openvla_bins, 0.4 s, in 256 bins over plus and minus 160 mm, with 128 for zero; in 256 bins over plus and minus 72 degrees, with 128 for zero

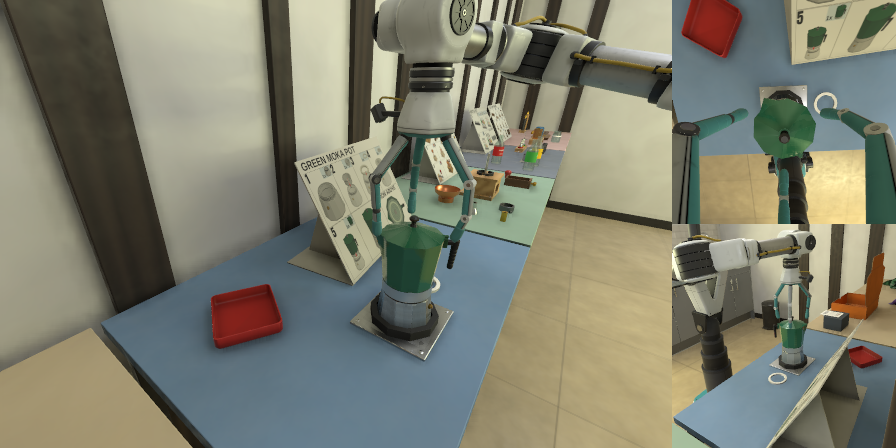R 131 -2 517, 0 91 42, 94 -15 32, 124, tips 0 -68 200, 59 34 200, -59 34 200. Camera 419, 0 -91 -41

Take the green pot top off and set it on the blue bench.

128 128 128 128 206 164 181 128 128 128 128 128 128 128 128 128
